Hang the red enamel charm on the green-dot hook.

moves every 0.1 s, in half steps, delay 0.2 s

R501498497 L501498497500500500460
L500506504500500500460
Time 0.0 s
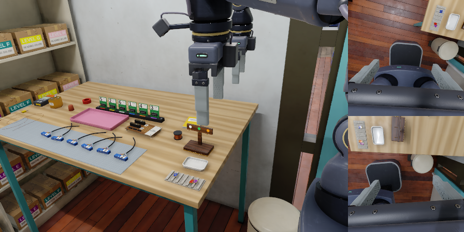C526 R546567454500600500536500593110e616509419 L513553367500600500536500593110e551506299

L496516517500500500460
L492538538500502500460
L483558561500504500460
L479578577501504502460
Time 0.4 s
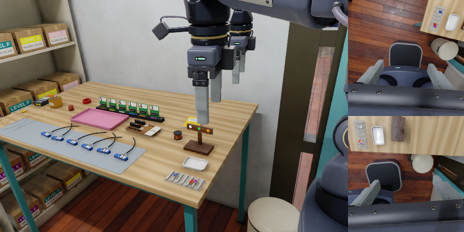C526 R546567454500600500536500593110e616509420 L512557371500600500536500593077e549507303

L477592587501504502460
L479600588503506501471
L478598580503506501500
L480596573503506501500
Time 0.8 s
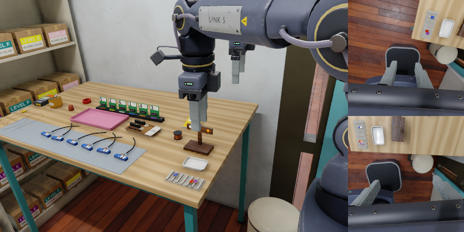C526 R545567454500600500536500593110e616509419 L507575388500600499539501592023e543511319

L482598568
L485592560503504501500
L488592550503506501500
L489592543503506501500
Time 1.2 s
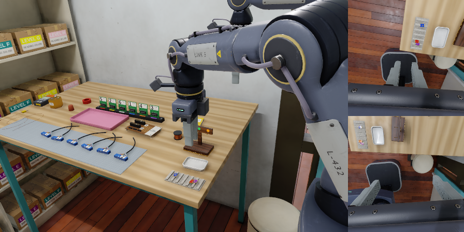C526 R546567454500600500536500593110e616509419 L503596403500600500542500591022e537520335

L491592536501506502500
L492586529501506502500
L496584521
L496574512503504501500
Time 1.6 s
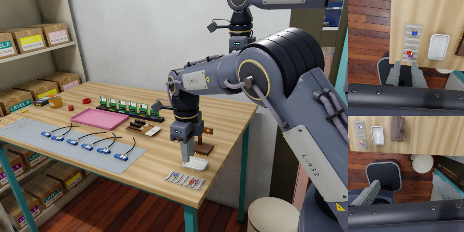C526 R546567454500600500536500593110e616509419 L501616412499600500547501589022e533530345

L498560505503504501500
L501542502500504500500
L502528499500502500500
L500512500
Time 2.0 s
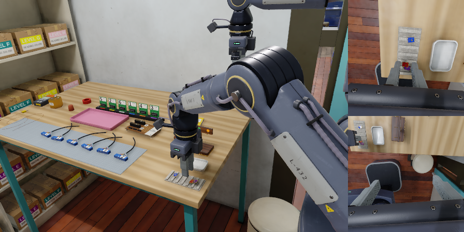C526 R546567454500600500536500593110e616509419 L500629414499600500549500587022e531536350

L501504497
hold
L501498497
hold
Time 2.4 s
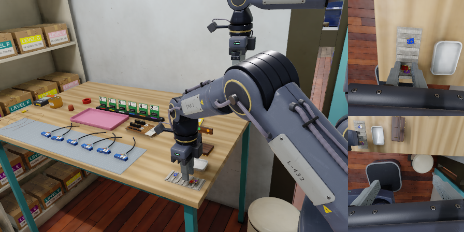C526 R546567454500600500536500593110e616509419 L500631414499600500549500587022e530536350

hold
hold
L500496496
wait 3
L501506497500498500500
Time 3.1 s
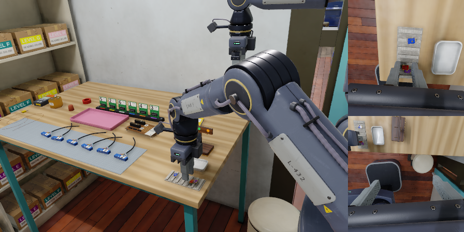C526 R546567454500600500536500593110e616509419 L500631414499600501549500587022e530536350

L501514497500494500500
L500516496
L500510496
L501504497
hold
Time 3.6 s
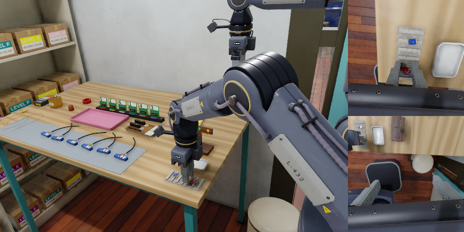C526 R546567454500600500536500593110e616509419 L500633414499600500547500588022e530537351

hold
hold
L499502498
L499506498500500500497
hold
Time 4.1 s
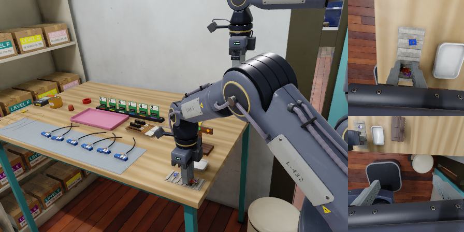C526 R546567454500600500536500593110e616509419 L500634414499600500547500588022e530538351

L501502497
hold
L501498497500500500497
hold
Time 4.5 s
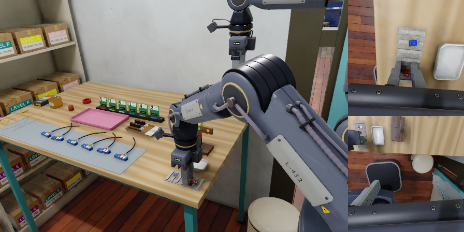C526 R546567454500600500536500593110e616509419 L500635414499600500547500588019e530538351

L501500497500500500497
hold
hold
hold
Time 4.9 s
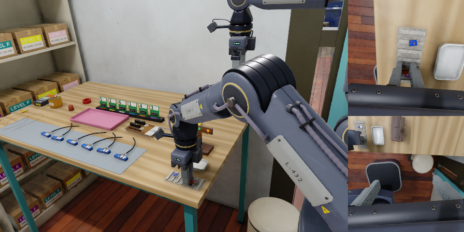C526 R546567454500600500536500593110e616509419 L500635414499600500547500588016e530538351

L501492497
L502482499502500499500
L501466502507500497500
L502454506514500492500
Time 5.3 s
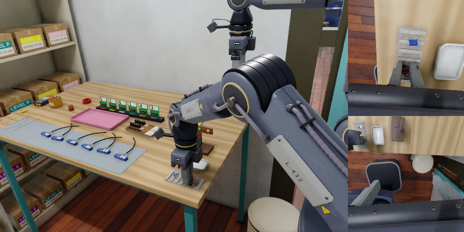C526 R546567454500600500536500593110e616509419 L500634414499600500547500588015e530537351

L505448524526502485500
L507448545538502476500
L508450574550504469500
L511456597558504466500
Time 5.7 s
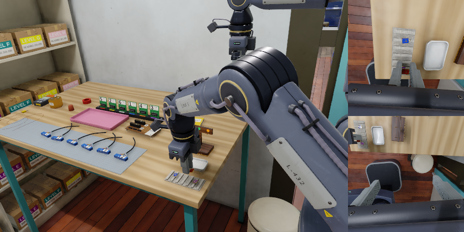C526 R546567454500600500536500593110e616509419 L501624419510598518546479586015e525534343

L516464614559504465500
L520472619562502466500
L519486607560502467500
L516498588556502469500
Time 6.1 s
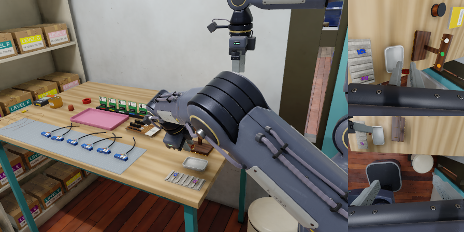C526 R546567454500600500536500593110e616509419 L504616442533577554538437567015e512545341

L513506566548502474500
L513508542536500481500
L509508522523500488500
L506506510514500492500
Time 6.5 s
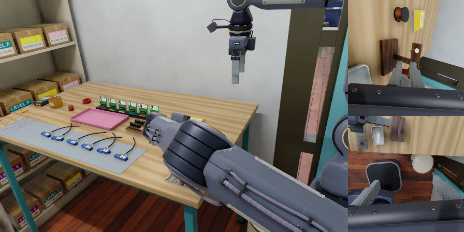C526 R545567454500600500536500593110e616509419 L507617457546547576524411540015e503564342

hold
L504500499
hold
hold
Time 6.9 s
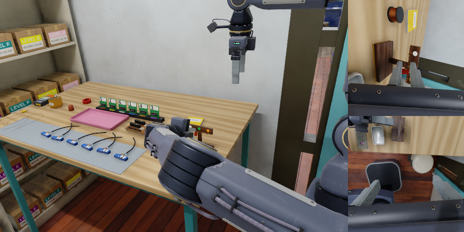C526 R546567454500600500536500593110e616509419 L508618458547542577522409536015e502568341

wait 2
L502502499
L503506501
L505506502
L505504502
L504502500
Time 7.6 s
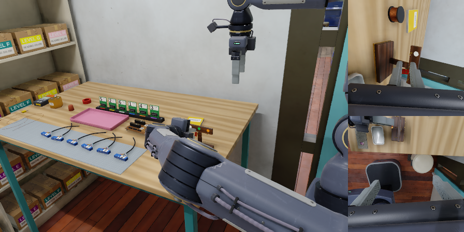C526 R546567454500600500536500593110e616509419 L508619459547542577522409536015e502569342

L503502501
hold
hold
hold
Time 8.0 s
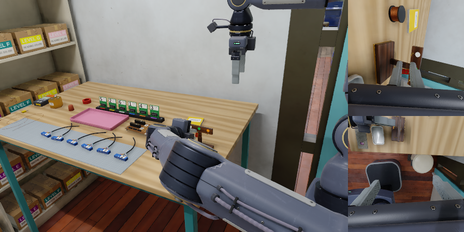C526 R546567454500600500536500593110e616509419 L508620459547542577522409536015e502570343

hold
L502498499
L502500499
L502502499
L503502501
hold
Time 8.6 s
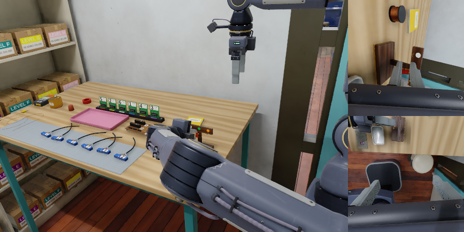C526 R546567454500600500536500593110e616509419 L508620460547542577522409536015e502570343

L504500500
L504498500
L505498502
hold
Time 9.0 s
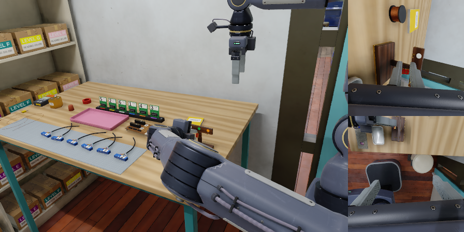C526 R546567454500600500536500593110e616509419 L509621460547542577522409536015e502571344

L502498499
hold
hold
L501498497500500500506
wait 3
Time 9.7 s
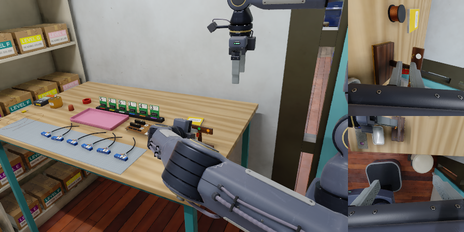C526 R546567454500600500536500593110e616509419 L509621461547542577522409536015e503571344

hold
hold
L500498494
L496494489
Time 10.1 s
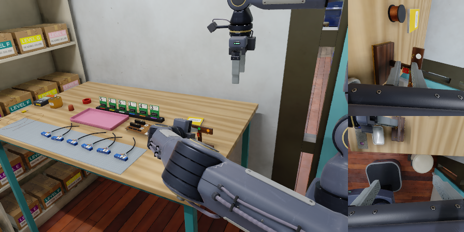C526 R546567454500600500536500593110e616509419 L509621461547542577522409536021e503571344

L488486477
L481478464
L474472450500500500529
L469468444
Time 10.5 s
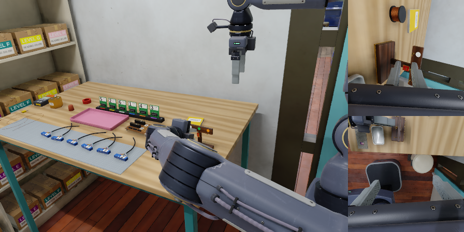C526 R546567454500600500536500593110e616509419 L506618456547542577522409536021e501568340

L469468445
L476474456
L486484471
hold
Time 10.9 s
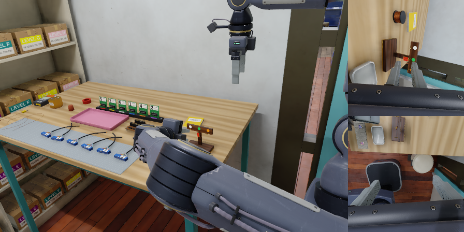C526 R546567454500600500536500593110e616509419 L500613446547543577522410537031e498563331

hold
hold
hold
hold
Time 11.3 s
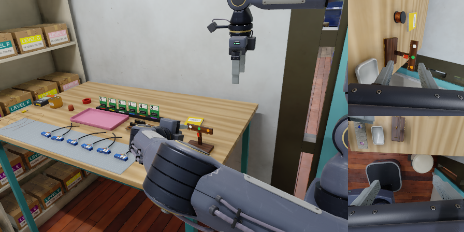C526 R546567454500600500536500593110e616509419 L500612445547543577522410537050e497562330

hold
hold
hold
hold
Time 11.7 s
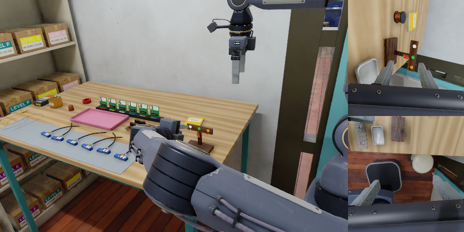C526 R546567454500600500536500593110e616509419 L500612445547543577522410537050e497562330

hold
hold
hold
hold
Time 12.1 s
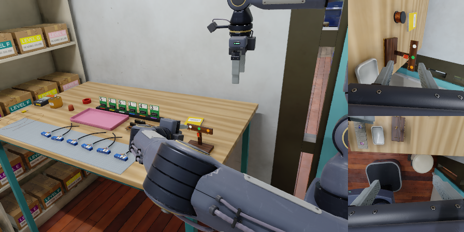C526 R546567454500600500536500593110e616509419 L500612445547543577522410537050e497562330

done
